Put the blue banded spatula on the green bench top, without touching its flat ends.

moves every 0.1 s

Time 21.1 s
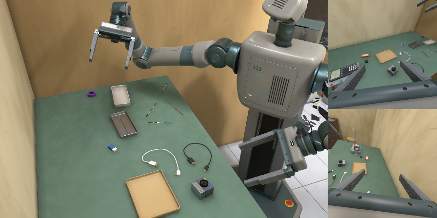C536 R448653527488547413403477501128e476695623 L563688428417554511505488599128e681708409

R502499500 L501499500
R502506504501499500500
R502518509503497499500
R503533517505495498500
R504547523507493497494
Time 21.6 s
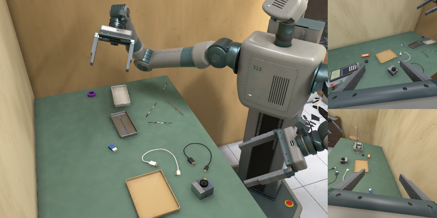C536 R448660530492550414402478497128e478698623 L563688427417554511505488599128e681708409

R505557526509492497500
R505562527510491497474e519531506 L502499501
R505563526510491496500e522524514
R506564526511491496479e525515524
R506565524511491496500e527507531
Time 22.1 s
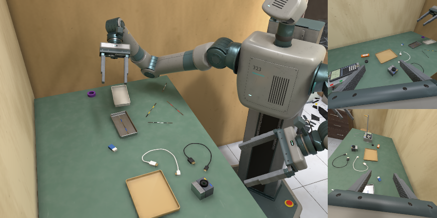C536 R450685541504561421403484483081e486710626 L563688428417554511505488599128e681708409

R507565523511491497480e526504530
R507566521510491496500e523506523
R507566518510491496480e521502522
R507567515510491496500e518499520
R508568511511491497493e514499515
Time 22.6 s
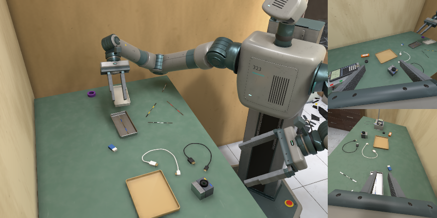C536 R452712548518571431405493469034e495712636 L563688428417554511505488599128e681708409

R509564507510492497500e509501509
R509558502509493497500
R508548499507494498500
R507537496
R506524496
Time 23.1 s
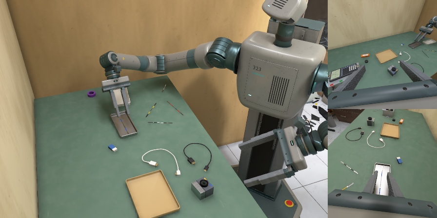C536 R455733548526576441408500460034e498713638 L563688428417554511505488599128e681708409

hold
hold
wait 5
R502498501
R502497501
hold
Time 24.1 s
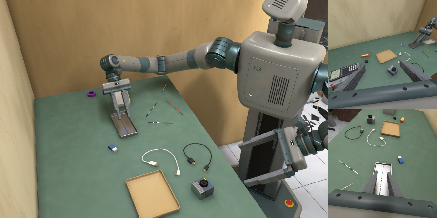C536 R455735548526577441408500460034e499714638 L563688428417554511505488599128e681708409

R502498500
hold
hold
R501499500500500500492
R501500501
R500502502
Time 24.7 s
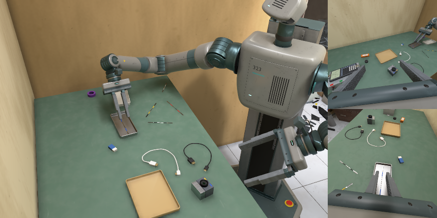C536 R455735548526577441408500460026e499714638 L563688428417554511505488599128e681708409

R500503503
R500504503500500500497
R500505503
R500505502
R499505502
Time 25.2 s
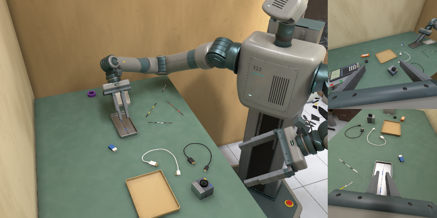C536 R455737548526576441408500460023e500715639 L563688428417554511505488599128e681708409

R499505502
R500505502
R500505502500500500497
R500505502500500501497
R500505502
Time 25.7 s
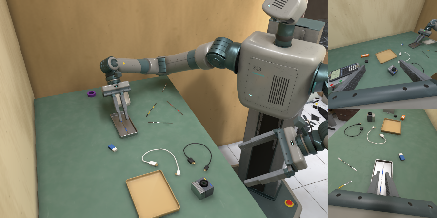C536 R454740549526576441408500460020e500716639 L563688428417554511505488599128e681708409

R500506502
R501506501500500500500
R501506501
R501505501
R501505501
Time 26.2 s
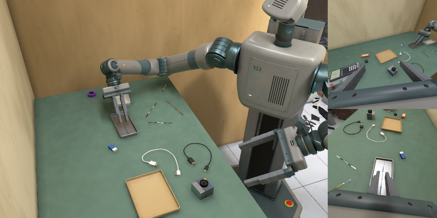C536 R454743550526577441408500460020e501717639 L563688428417554511505488599128e681708409

R501506500
R501506500
R501507500
R501506500
R501507501
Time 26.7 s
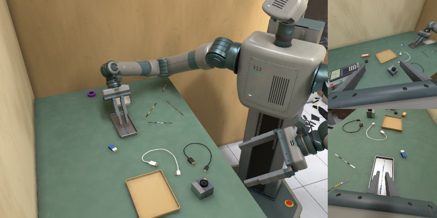C536 R454746550526576441408500460020e502718638 L563688428417554511505488599128e681708409

R501506501
R501507501
R501506500
R501499500
hold
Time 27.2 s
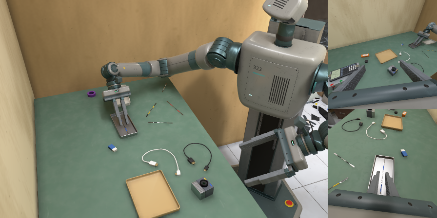C536 R454747550526576441408500460020e502718638 L563688428417554511505488599128e681708409

hold
hold
hold
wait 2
R502498500500500500480
hold
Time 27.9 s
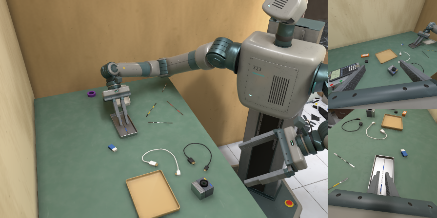C536 R454747550526576441408500460015e502718638 L563688428417554511505488599128e681708409

hold
hold
hold
hold
R501493501
R500485500
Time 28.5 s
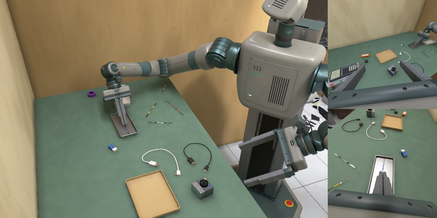C536 R454746550526576441408500460002e502718638 L563688428417554511505488599128e681708409

R497475499
R492469497
R480469492
R467474487
R458488484
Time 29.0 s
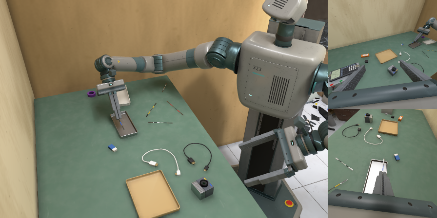C536 R447736547527576441409501460002e495712636 L563688428417554511505488599128e681708409

R455503483500500501500
R462518486
R472526490
R484528495
R492524498
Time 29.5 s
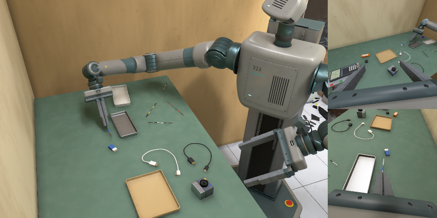C536 R434743542526576441409500459002e486706630 L563688428417554511505488599128e681708409

R498518499
R500512500
hold
hold
hold
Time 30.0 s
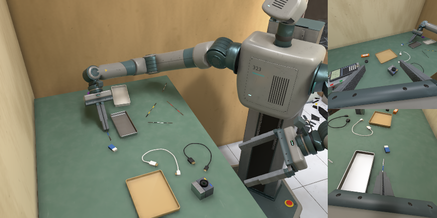C536 R433748542526577441409500460002e486707629 L563688428417554511505488599128e681708409

hold
R502499500500500500524
hold
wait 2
R501498500
R501490501
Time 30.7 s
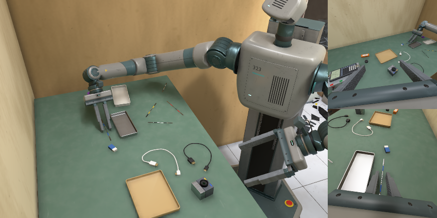C536 R434748542526577441409500460026e486707629 L563688428417554511505488599128e681708409

R500480502500500500527
R499465505
R497455509501500500540
R495448515500500500540
R494447518500500500540
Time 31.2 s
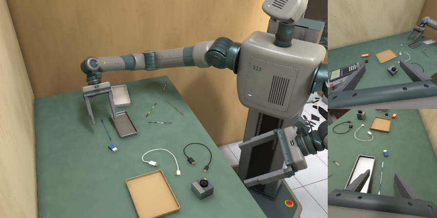C536 R432735544526577441408500460093e484702630 L563688428417554511505488599128e681708409

R493453520500500500535
R494462518
R497475513
hold
hold
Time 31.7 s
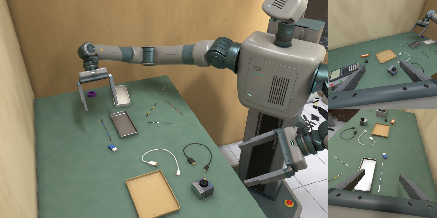C536 R430721551526577441408500460128e482696631 L563688428417554511505488599128e681708409

hold
hold
hold
hold
hold
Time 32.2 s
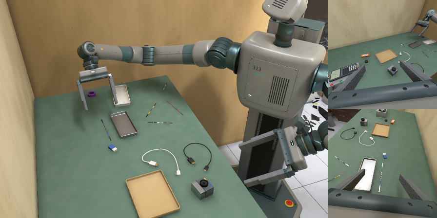C536 R430721551526577441408500460128e482696631 L563688428417554511505488599128e681708409

hold
hold
hold
hold
hold
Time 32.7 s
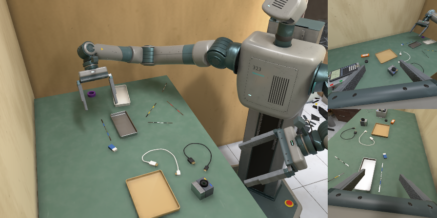C536 R430721551526577441408500460128e482696631 L563688428417554511505488599128e681708409

done
